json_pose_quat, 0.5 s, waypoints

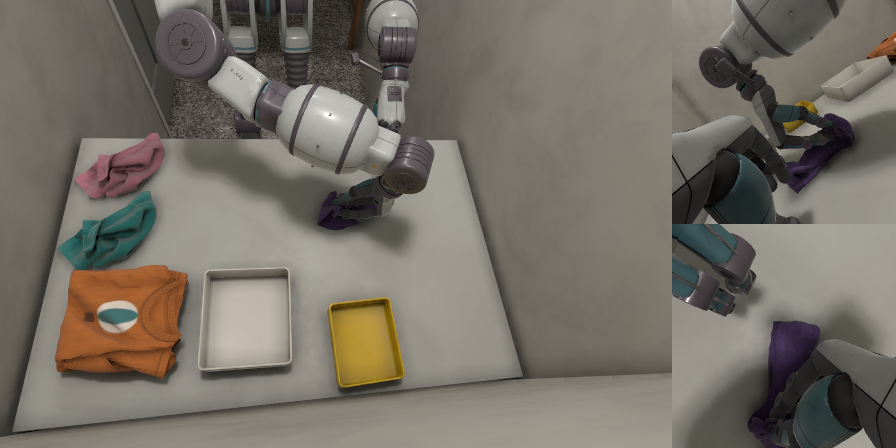R 626 133 45, -19 -75 -64, 16 62 -77, 0, tips 22 47 154, 32 65 155, 6 61 154. L 488 251 74, 37 -3 -93, -92 10 -37, 42, tips 21 -27 153, 30 -89 155, 6 -89 155. Base. Camera 1018 -44 822, -40 18 -90, 15 98 13
{"right": {"position": [0.626, 0.133, 0.045], "rotation": [0.051, -0.115, -0.897, 0.423], "gripper": 0.000, "thumb": [0.022, 0.047, 0.154], "index": [0.032, 0.065, 0.155], "middle": [0.006, 0.061, 0.154]}, "left": {"position": [0.488, 0.251, 0.074], "rotation": [0.129, -0.656, 0.731, -0.140], "gripper": 0.042, "thumb": [0.021, -0.027, 0.153], "index": [0.030, -0.089, 0.155], "middle": [0.006, -0.089, 0.155]}, "base": [0.000, 0.000, 0.000]}

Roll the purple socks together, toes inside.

{"right": {"position": [0.626, 0.136, 0.043], "rotation": [0.050, -0.113, -0.907, 0.402], "thumb": [0.024, 0.072, 0.144], "index": [0.029, 0.051, 0.149], "middle": [0.007, 0.055, 0.151]}, "left": {"position": [0.488, 0.250, 0.074]}}
